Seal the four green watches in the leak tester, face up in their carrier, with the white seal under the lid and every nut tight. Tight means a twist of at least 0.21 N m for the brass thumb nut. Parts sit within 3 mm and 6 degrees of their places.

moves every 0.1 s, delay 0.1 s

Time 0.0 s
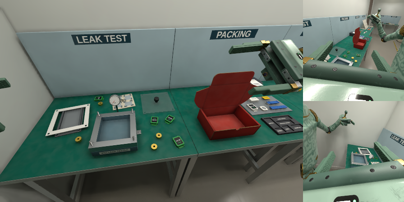C539 R552532323401506490489456589110e610587286 L429539300583507555553518417110e379585218

hold
L500501501
L500504506499501502500
L500511515496502504500e500497515
L501519524494503507500e502495524
L503526532492504510500e503492532
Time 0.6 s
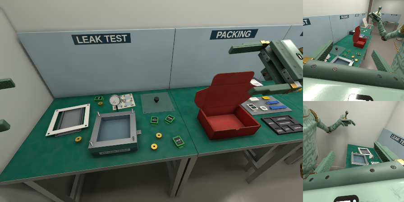C539 R552532323401506490489456589110e610587286 L429541303584510553551518416110e379585221

L506532537489505514500e502486538
L507537538487506517500e503480542
L506539537485506520500e504475542
L503537533485505522500e505470540
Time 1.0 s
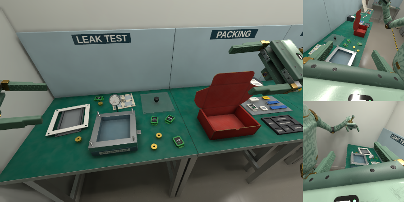C539 R552532323401506490489457589110e610587286 L431554317584533543541513410110e380579236

L498534527485504523500e505468536
L493528521487502522500e506469530
R500499499 L490521515489501519500e505473524
L491513510492500515500e504478517
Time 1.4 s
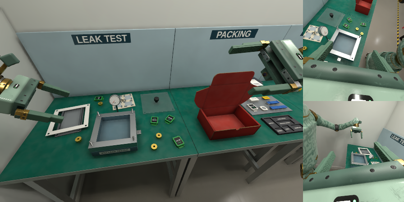C539 R552533323401506490489457589110e610587285 L431569329571565527532503405110e382567251

L493507505495499509500e503487510
L497502502498499504500
hold
hold
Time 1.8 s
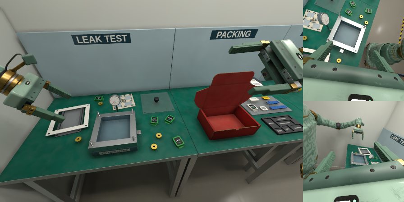C539 R552533323401506490489456589110e610587286 L428573332561576521532500405110e384561256

hold
hold
hold
L500499499
hold
L500499499
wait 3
B502501499
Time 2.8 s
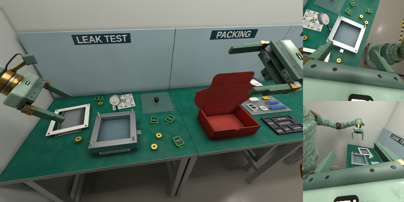C539 R552533323401506490489457589110e610587286 L428573332561576521532500405110e383561256

B505501498
B509502496
B512502495
B514503493
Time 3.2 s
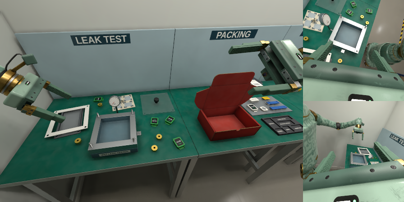C539 R552533323401506490489456589110e610587285 L428572332561576521533500405110e384561255

B516504493
B519505492
B521505491
B523505489
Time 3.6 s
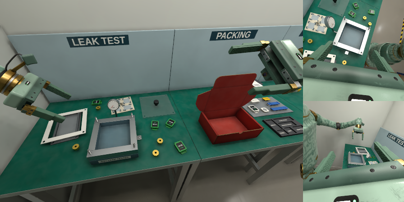C539 R552532323401506490489456589110e611587285 L428572332561576521532500405110e384561255

B524505489
B526505488
B527506488
B528506487
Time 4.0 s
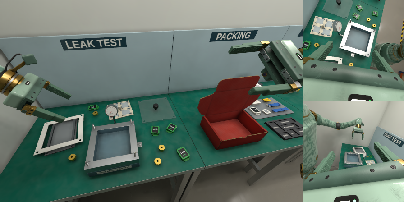C539 R552533323401506490489456589110e611587285 L428572332561576521532500405110e384561254

B529506487
B529506487
B528506488
B527506488
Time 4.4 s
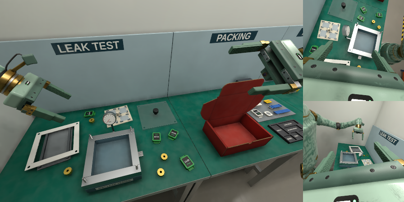C539 R552533323401506490489457589110e611587285 L428573332561576521532500405110e384561254

B527506488
B526506488
B525506489
B522505490
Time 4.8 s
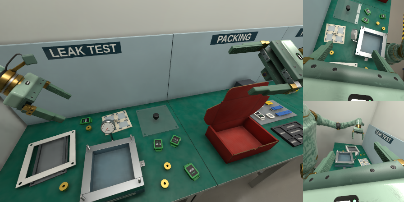C539 R552533323401506490489457589110e611587285 L428573332561576521532500405110e384561254

B520504491
B518504492
B516504493
B514503494
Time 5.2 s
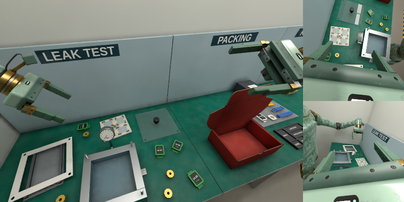C539 R552533323401506490489457589110e610587285 L428573332561576521532500405110e384561255

L500499499 B511502495
B508502496
B505501498
hold
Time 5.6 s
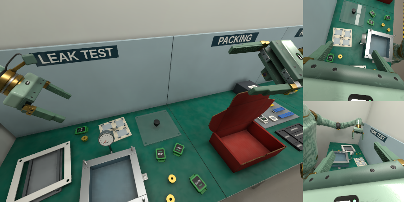C539 R552533323401506490489457589110e610587285 L428572332561576521532500405110e384561255

hold
hold
hold
hold
hold
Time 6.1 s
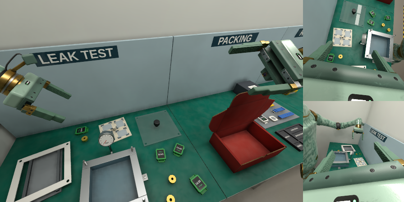C539 R552533323401506490489457589110e610587286 L428572332561576521532500405110e384561256

Le505507503
Le510514506
Le512516507
Le512515507
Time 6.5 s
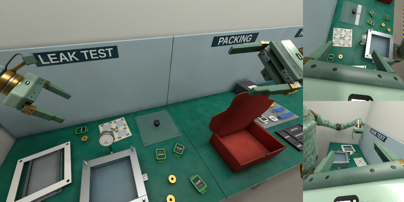C539 R552533323401506490489457589110e610587286 L428573332561576521533500405110e385564257

hold
hold
hold
L498510493500500500460
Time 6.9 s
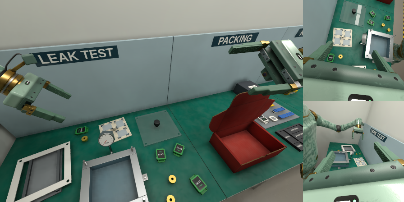C539 R552533323401506490489457589110e610587286 L428572332561576521533500405110e388568259

L495523486500500500460e496519485
L492533481500500500464e495526477
L491536478e494526473
L492534479
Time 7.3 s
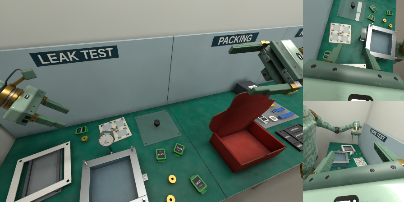C539 R552532323401506490489457589110e610587286 L426583326561576521533500406060e387574253

L493529482
L494521486
L496513489
L498506494
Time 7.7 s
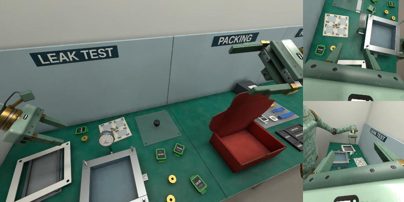C539 R552532323401506490489457589110e610587286 L423594319561576521533500405060e385582243

L500502498
hold
hold
R487506504498501497460
R473513509496503494460
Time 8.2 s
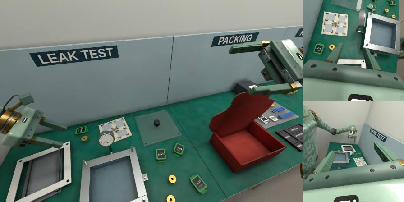C539 R552532323401506490489457589110e610587286 L423595318561576521533500405060e385583241

R461520514494505492460
R455525516493506491468
R453528516492506490500
R454529516493506490500
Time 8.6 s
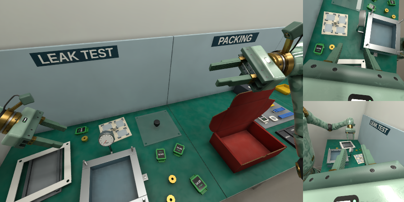C539 R537540328401516495490465593038e609587288 L423595318561577521533500405060e385583241

R454531515493506490500e486500515
R455532514493506490500e483502516
R456533514493506490500e481502517
R457534514493507490500
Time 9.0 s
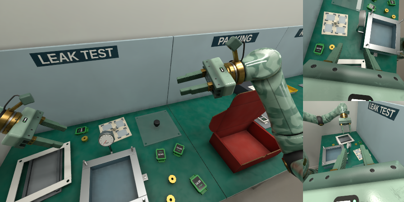C539 R518553335405530500493477597038e603587295 L423595319561577521533500405060e385583241

R457535514493507490500
R458536514494506490500
R459537514494506489500
R459537514494507489500
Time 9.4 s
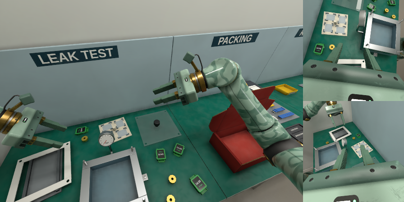C539 R500568341410544504498488599038e594587302 L423595319561577521533500405060e385583241

R460537514494507488500
R461538514494507487500e462501516
R461539514494507487500
R461539514495507486500
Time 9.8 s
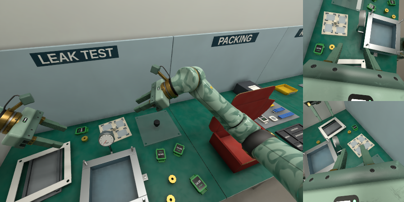C539 R483584347419559506506497600038e579588309 L423595319561577521533500405060e385583241

R463539514496508485500
R464539514496508485500
R465540514496508484500
R466540514497508484500e455479512
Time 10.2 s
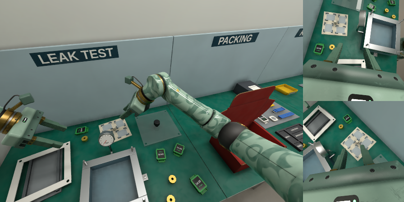C539 R467601352434574508516503599038e562585314 L423595319561577521533500405060e385583241

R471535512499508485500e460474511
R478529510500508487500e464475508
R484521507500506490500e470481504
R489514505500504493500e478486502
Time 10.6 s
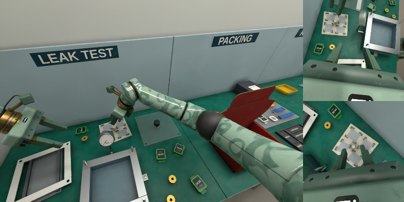C539 R454616357452587511527502596038e544576318 L423595319561577521533500405060e385583241

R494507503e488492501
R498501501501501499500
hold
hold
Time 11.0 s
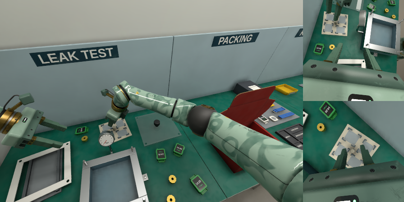C539 R451620358458590513530500595038e538572318 L423595318561576521533500405060e385583241

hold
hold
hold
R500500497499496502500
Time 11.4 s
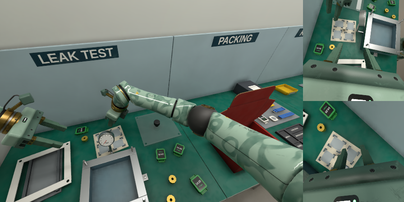C539 R451620358458590513530500595038e538572318 L423595318561576521533500405060e385583241

R498500495499491503500
R498499493499487505500
R498499491498485506500
R498499490498484507500
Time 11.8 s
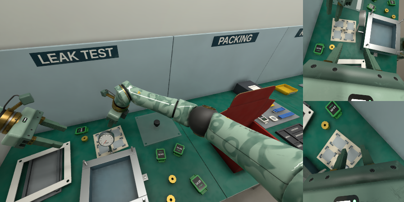C539 R450620357453588508520502598038e540573318 L423595318561576521533500405060e385583241

R498499489499484507500
R498500488499483507500
R499500488499483508500
R500499488499484508500
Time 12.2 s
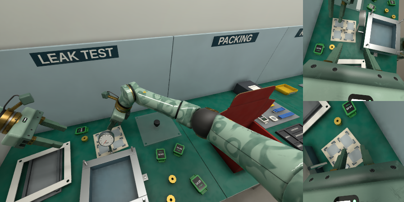C539 R449620352445583494496504600038e542575318 L423595318561576521533500405060e385583241

R501499488499485508500
R501499486499484508500
R501499486499485508500
R501499488499487507500
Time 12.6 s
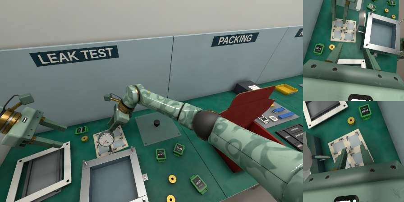C539 R450620347438576480473503596038e543577317 L423595318561576521533500405060e385583241

R501499490500489505500
R501500492500492504500
R501500495500495503500
R501500497
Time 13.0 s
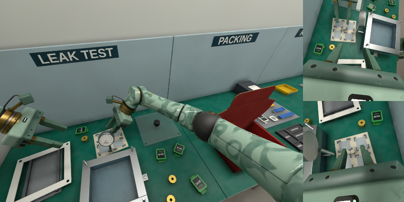C539 R450620343436570469457501590038e543578317 L423595318561576521533500405060e385583241

R500499499500499500500
R500499499
hold
R500501499
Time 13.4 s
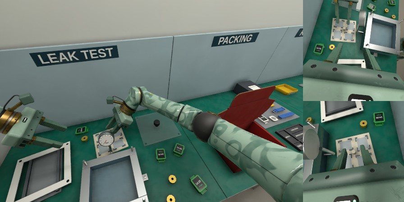C539 R450620343436569468455500589038e543578317 L423595318561576521533500405060e385583241

R497508497499500501500
R494515494
R494518494
R497517496
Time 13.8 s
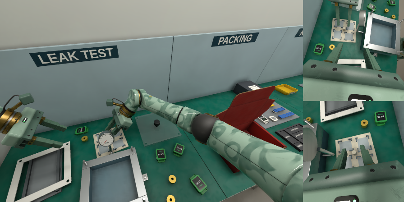C539 R449623342435569467455501589038e542579316 L423595318561576521533500405060e385583241

R499513498500500500500
R500510499
hold
hold
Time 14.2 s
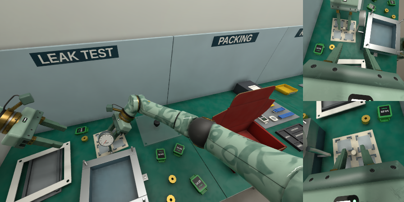C539 R448629341435569467455501589038e539581314 L423595318561576521533500405060e385583241

hold
R501500500500500500462
hold
hold
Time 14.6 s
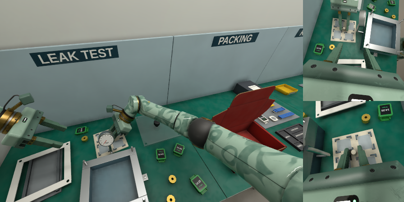C539 R448629341435569467455501589013e539581314 L423595318561576521533500405060e385583241

R500499499
hold
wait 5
R498486507501502500500
R495472516501504500500
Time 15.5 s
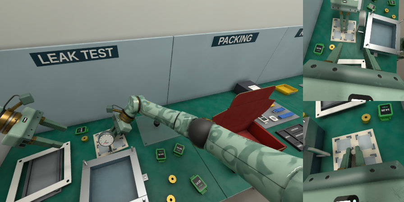C539 R448629341435569467456501590012e539581314 L423595318561576521533500405060e385583241

R494460521502506501500
R494453519502507501500e499482509
R496447515501506500500e502480509
R498444508500505500500
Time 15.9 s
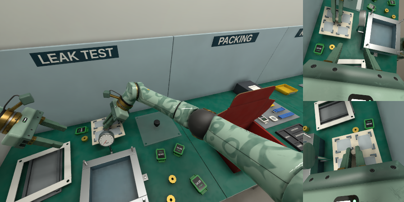C539 R445612349432569474463499593012e539575317 L423595319561576521533500405060e385583241

R502445499499504500500
R505447491499503501500
R509451480499501501500
R511458470498500500500
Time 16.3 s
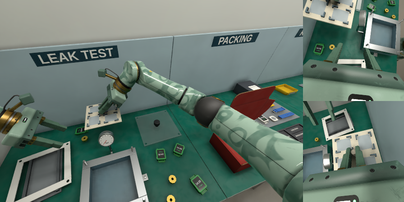C539 R446590348431569477468499595012e543567322 L423595318561576521533500405060e385583241

R514468460
R517480452499499499500e524507500
R519493448499498499500e523514497
R519501447499497500500
